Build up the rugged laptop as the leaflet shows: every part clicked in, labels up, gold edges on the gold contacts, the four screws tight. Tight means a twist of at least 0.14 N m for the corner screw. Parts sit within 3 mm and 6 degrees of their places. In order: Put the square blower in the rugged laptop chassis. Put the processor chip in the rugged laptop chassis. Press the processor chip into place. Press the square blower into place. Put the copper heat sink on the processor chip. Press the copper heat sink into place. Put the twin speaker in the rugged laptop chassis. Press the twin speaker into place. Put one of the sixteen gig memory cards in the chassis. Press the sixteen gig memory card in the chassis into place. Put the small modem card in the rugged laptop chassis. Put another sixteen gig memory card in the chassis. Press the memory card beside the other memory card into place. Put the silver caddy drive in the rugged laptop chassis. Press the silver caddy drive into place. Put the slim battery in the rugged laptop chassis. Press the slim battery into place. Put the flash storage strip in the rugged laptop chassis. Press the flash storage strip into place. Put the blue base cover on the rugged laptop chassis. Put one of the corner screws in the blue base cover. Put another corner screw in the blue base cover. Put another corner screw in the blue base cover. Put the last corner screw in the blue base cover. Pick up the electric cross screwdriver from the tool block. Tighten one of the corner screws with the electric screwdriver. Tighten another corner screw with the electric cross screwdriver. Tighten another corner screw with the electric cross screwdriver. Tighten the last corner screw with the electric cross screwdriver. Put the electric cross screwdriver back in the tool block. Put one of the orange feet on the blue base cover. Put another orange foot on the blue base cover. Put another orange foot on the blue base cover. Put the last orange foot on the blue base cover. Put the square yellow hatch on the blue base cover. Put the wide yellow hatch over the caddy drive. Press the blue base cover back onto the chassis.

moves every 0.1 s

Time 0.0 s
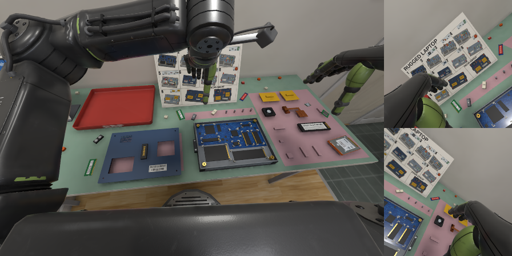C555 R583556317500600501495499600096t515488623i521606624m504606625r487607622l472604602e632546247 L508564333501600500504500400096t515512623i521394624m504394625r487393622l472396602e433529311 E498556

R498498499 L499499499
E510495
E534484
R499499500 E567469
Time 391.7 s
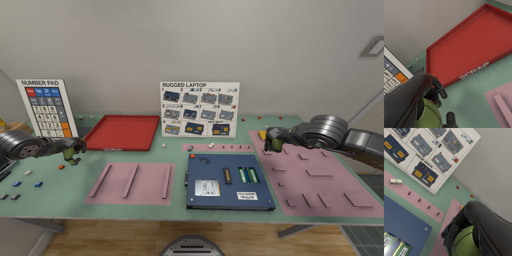C542 R574601332500600500499500600000t521544580i517546624m506543575r490541566l477539559e631554255 L378614331498600498517498402016t518475606i517432607m506457574r490459566l479461560e365552235 E500542

L446498496500493500500
L446499496500494500500
L447501496501494501500
L456510497501494501500
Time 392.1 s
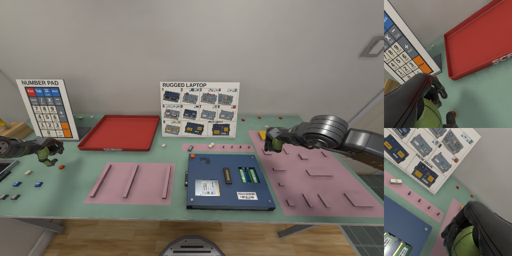C542 R574601332500600500499500600000t521544580i517546624m506543575r490541566l477539559e631554255 L354614330499600498527499404016t518475606i517432607m506457574r490459566l479461560e365551233 E500542

L471523497500494500500
L485525498500495500500
L495513499
hold
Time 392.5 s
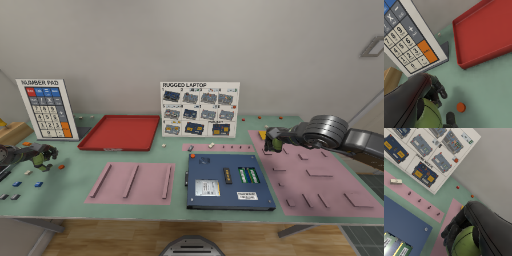C542 R574601332500600500499500600000t521544580i517546624m506543575r490541566l477539559e631554255 L346623329499600498533499406016t518475606i517432607m506457574r490459566l479461560e366553235 E500542

L501498500500500501500
hold
hold
hold
hold
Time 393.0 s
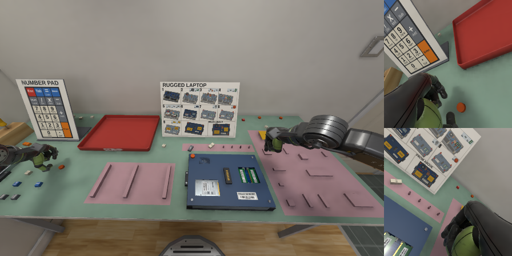C542 R574601332500600500499500600000t521544580i517546624m506543575r490541566l477539559e631554255 L345623329499600498533499406016t518475606i517432607m506457574r490459566l479461560e366553235 E500542

L502498500
L502498501
hold
hold
hold
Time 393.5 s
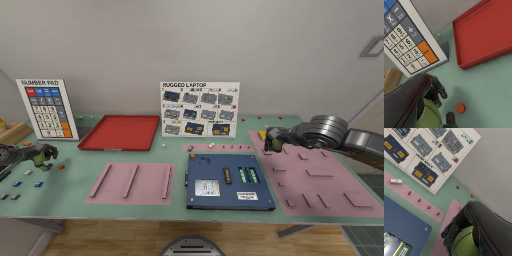C542 R574601332500600500499500600000t521544580i517546624m506543575r490541566l477539559e631554255 L346623329498600498533499406016t518475606i517432607m506457574r490459566l479461560e365553235 E500542

L502509499
L503519499501500499500
L503522500
L502520500501500499500
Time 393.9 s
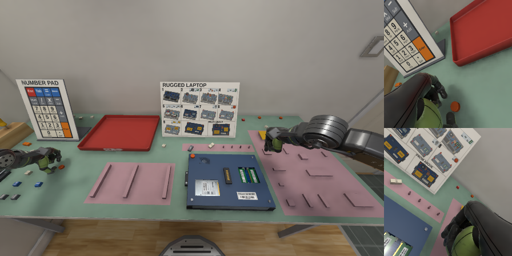C542 R574601332500600500499500600000t521544580i517546624m506543575r490541566l477539559e631554255 L346629329499600499533499406016t518475606i517432607m506457574r490459566l479461560e365554236 E500542

L502516500
L501512499
L501506500
hold
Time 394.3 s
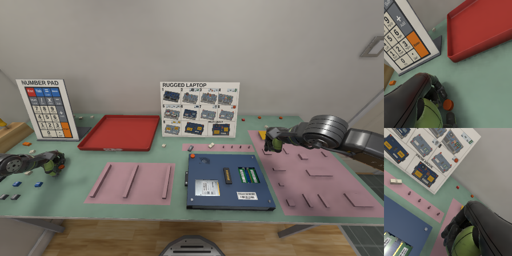C542 R574601332500600500499500600000t521544580i517546624m506543575r490541566l477539559e631554255 L347634330500600500533500406015t518475606i518432607m506457574r490459566l479461560e365556238 E500542

Li499499501
Li499499502
Lt500495501i500503502
Lt500495500i500504501
L501501499i500504501
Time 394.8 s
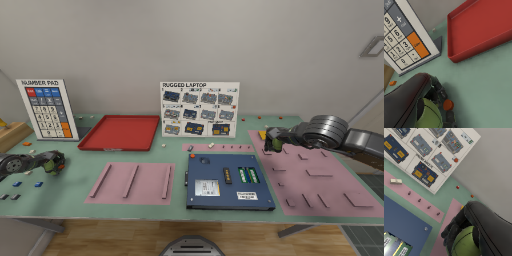C542 R574601332500600500499500600000t521544580i517546624m506543575r490541566l477539559e631554255 L347634330500600500533500406010t517471606i517435607m506457574r490459566l479461560e365556238 E500542

Lt500497500i500505501
Li500504501
L501501498t500498500i500505500
L501501498t500501499i500501499m500500499l500500499
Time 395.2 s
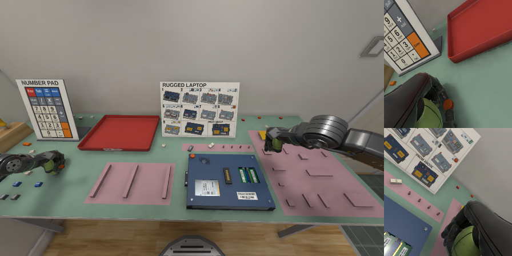C542 R574601332500600500499500600000t521544580i517546624m506543575r490541566l477539559e631554255 L347634330500600500533500406007t517470607i518438608m506457574r490459566l479461560e365556238 E500542

Lt500500498i500502498m500500497r500500497l500500498
Li500501499l500500497
Lt500497499i500503500m500500497r500500497
Lm500500497r500500497l501500497
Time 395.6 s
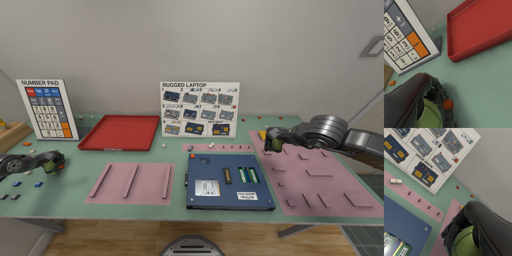C542 R574601332500600500499500600000t521544580i517546624m506543575r490541566l477539559e631554255 L347634330500600500533500406007t517469605i518438607m506457571r490459563l479461557e365556238 E500542

Lm500500497
Lt501498500m500500497r500500497l500499498
L500498500500500500500i501504499r499499498
L501495500m500499498l500499499
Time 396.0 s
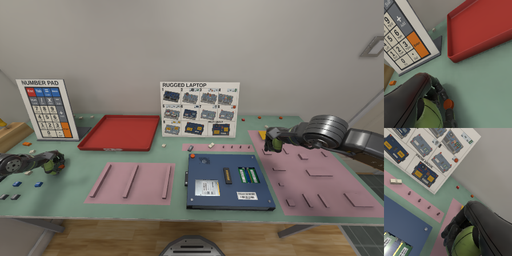C542 R574601332500600500499500600000t521544580i517546624m506543575r490541566l477539559e631554255 L347634329500600500533500406006t518469606i518438608m507457567r490459560l479460554e366556238 E500542

L501489500l500499499
L501477500i500502499
L501465499m500500501
L502454499r500500501l500500501
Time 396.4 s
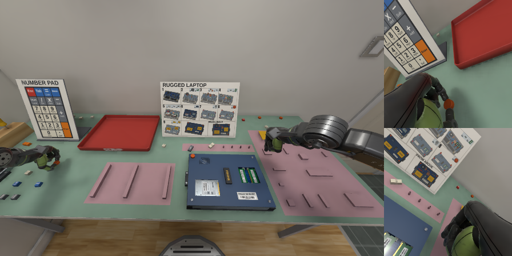C542 R574601332500600500499500600000t521544580i517546624m506543575r490541566l477539559e631554255 L347623329500600500533500406007t518469606i518438608m506456567r490459559l478459554e366553235 E500542

L503447500
L503443500
L503443500
L503443500
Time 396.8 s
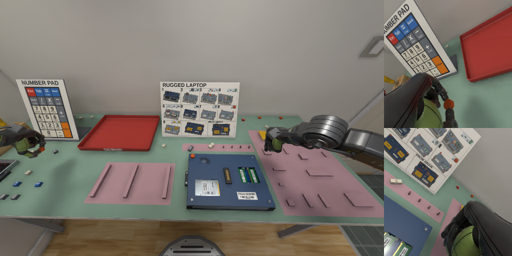C542 R574601332500600500499500600000t521544580i517546624m506543575r490541566l477539559e631554255 L348599329500600500533500406007t518469606i518438608m506456567r490459560l478459555e366549231 E500542

L503443499
L504444499
L509446498t499499499i500503499
L523456495t499498499
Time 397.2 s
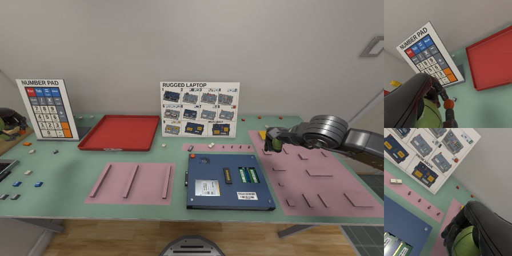C542 R574601332500600500499500600000t521544580i517546624m506543575r490541566l477539559e631554255 L351575328500600501533500406006t518469606i518438608m506456567r490459560l478459555e366550233 E500542

L537468491i501504499r500500499l501500499
L547483488m500500499
L553493487
L555498486
